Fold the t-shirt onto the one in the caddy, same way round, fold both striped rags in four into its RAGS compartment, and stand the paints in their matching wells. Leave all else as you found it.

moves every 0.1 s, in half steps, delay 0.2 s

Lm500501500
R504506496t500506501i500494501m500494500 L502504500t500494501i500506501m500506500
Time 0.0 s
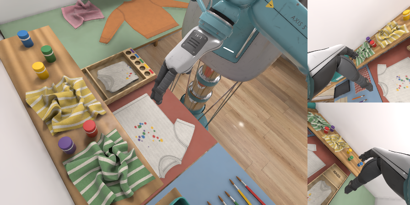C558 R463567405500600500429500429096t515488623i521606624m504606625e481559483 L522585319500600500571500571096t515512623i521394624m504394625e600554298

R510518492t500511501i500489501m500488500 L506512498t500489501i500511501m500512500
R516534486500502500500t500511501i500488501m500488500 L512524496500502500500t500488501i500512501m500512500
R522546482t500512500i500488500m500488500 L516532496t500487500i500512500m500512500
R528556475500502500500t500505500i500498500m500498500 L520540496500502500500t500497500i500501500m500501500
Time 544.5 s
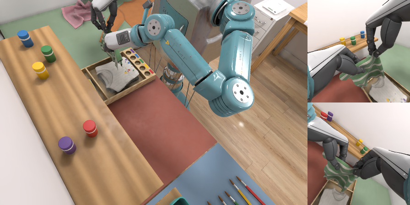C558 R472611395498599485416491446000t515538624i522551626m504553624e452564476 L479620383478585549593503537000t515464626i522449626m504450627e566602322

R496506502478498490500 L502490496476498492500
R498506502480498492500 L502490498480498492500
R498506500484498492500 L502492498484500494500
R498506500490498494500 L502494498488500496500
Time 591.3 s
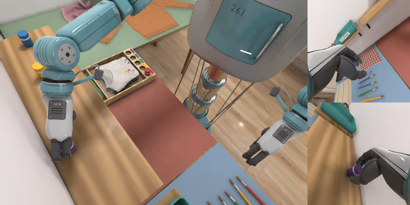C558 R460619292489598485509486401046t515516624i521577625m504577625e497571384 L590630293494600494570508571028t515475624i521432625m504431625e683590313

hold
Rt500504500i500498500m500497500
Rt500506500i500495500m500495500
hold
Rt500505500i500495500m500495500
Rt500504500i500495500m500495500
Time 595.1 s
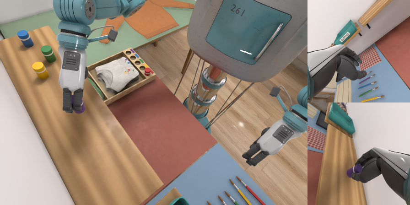C558 R464608319487598486500485401025t515527624i521566625m504567625e491591409 L590630293494600494570508571028t515475624i521432625m504431625e683590313

R516508588502508498500
R514508588502506498500
R514508586500506498500
R512510586500506500500
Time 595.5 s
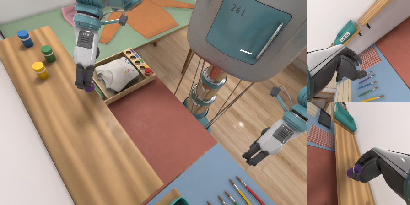C558 R467609338486598487494486401025t515527624i521566625m504567625e491597427 L590630293494600494570508571028t515475624i521432625m504431625e683589313

R510512584500506500500
R506512582500506498500
R504516582502508498500e526504582
R502522582502506500500e536506577
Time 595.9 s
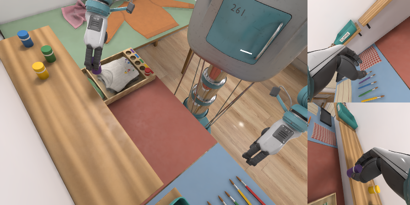C558 R470611357486598486489485402025t515527624i521566625m504567625e493599447 L590630293494600494570508571028t515475624i521432625m504431625e683589313

R500528582500506500500
R496532582500506500500
R496538582502506500500
R496540580502506500500
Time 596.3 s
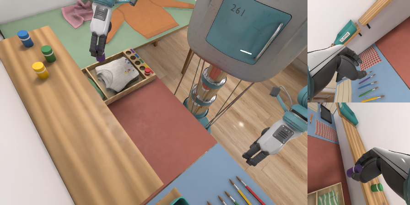C558 R470616374485598487485485402025t515527624i521566625m504567625e500600464 L590630293494600494570508571028t515475624i521432625m504431625e683589313

R496542578500506500500
R496544578500506500500
R498546578502506500500
R500548576502506500500
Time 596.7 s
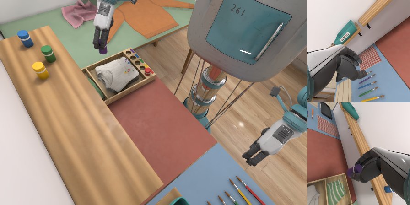C558 R469625391485598487480485403025t515527624i521566625m504567625e513601478 L590630293494600494570508571028t515475624i521432625m504431625e683589313

R502546576500506500500e567502531
R504546576500506500500e565500527
R505546574502506500500e562500521
R503546574502508500500e560504511
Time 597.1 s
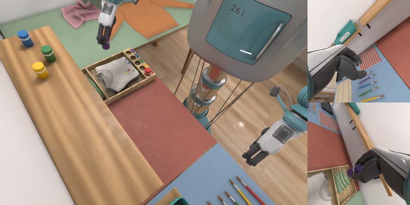C558 R469635408484598488476485404025t515527624i521566625m504567625e528601486 L590630293494600494570508571028t515475624i521432625m504431625e683589313

R503548574500508500500e558502509
R506550576500506498500e550496509
R507552574500506498500e544494509
R509554572500508500500
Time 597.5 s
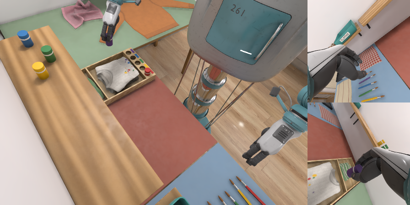C558 R470645424484598489471485405025t515527624i521566625m504567625e541602489 L590630293494600494570508571028t515475624i521432625m504431625e683590313

R513554570502508500500
R517554566502508500500
R523556560500508500500
R529556555500508500500
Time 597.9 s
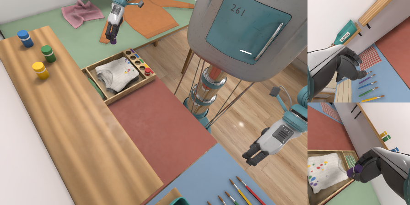C558 R472656440484598490466485407025t515527624i521566625m504567625e550601491 L590630293494600494570508571028t515475624i521432625m504431625e683589313

R537556553500508500500
R543556553500510500500e540500493
R543558549502512500500e536502491
R539564543502510500500
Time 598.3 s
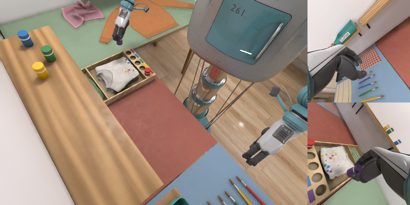C558 R479668452483598490461484409025t515527624i521566625m504567625e559601489 L590630293494600494570508571028t515475624i521432625m504431625e683589313

R533566531500508500500
R526566517
R516560508
R508548502
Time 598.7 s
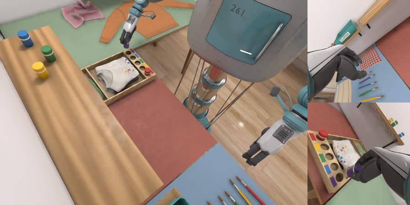C558 R486680460482598492455485412025t515527624i521566625m504567625e565604485 L590630293494600494570508571028t515475624i521432625m504431625e683590313

R502530500
hold
Ri499490497
hold
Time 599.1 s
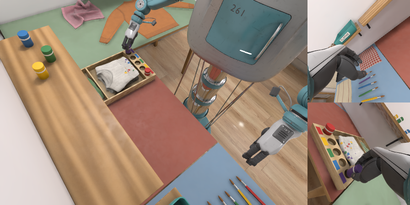C558 R488691461482598492454485412025t515527624i521566625m504567625e563608481 L590630293494600494570508571028t515475624i521432625m504431625e683590313

hold
R500502500
R500504498
R502506498
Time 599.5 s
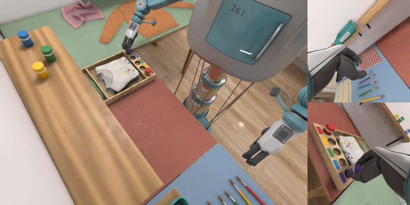C558 R488691461482598492455485412025t515526624i521566625m504567625e563608481 L590630293494600494570508571028t515475624i521432625m504431625e683590313

R502510498
R500512500
R500510500
R500510500
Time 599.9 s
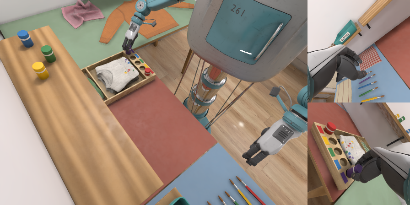C558 R489693460483598492455485412025t515526624i521566625m504567625e563609480 L590630293494600494570508571028t515475624i521432625m504431625e683590313

R500512500
R500512500
R500510500
R500510500
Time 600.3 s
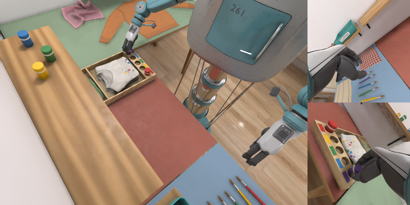C558 R489695460483598492454485412025t515526624i521566625m504567625e562610479 L590630293494600494570508571028t515475624i521432625m504431625e683590313

R500510500
R500508500
R500500500
hold
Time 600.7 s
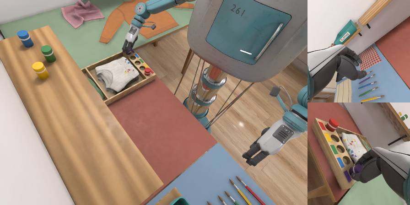C558 R489697460482598492455485412025t515527624i521566625m504567625e561611478 L590630293494600494570508571028t515475624i521432625m504431625e683590313

hold
R500500500
hold
Rt500514497
Rt500510498i500493498m501496499
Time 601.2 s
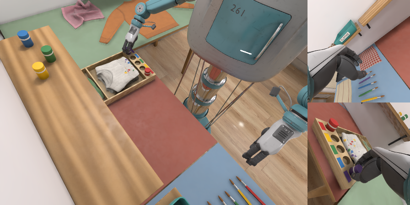C558 R489697460483598492455485412025t515526624i521566625m504567625e561611478 L590630293494600494570508571028t515475624i521432625m504431625e683590313

Rt500503500i500498500m500499500
Rt501500500i500501500m500501500
Rt500499500i500502500m500502500
Rt500499500i500502500m500502500
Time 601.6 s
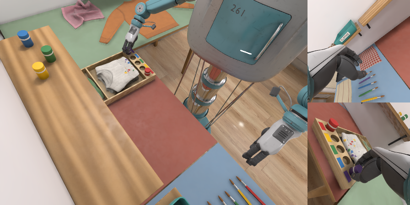C558 R489697460483598492454485412026t515525624i521566625m504567625e561610478 L590630293494600494570508571028t515475624i521432625m504431625e683590313

Rt500498500i500502500m500503500
Rt500494500i500507500m500506500
Rt500491500i500509500m500508500
Rt500493500i500508500
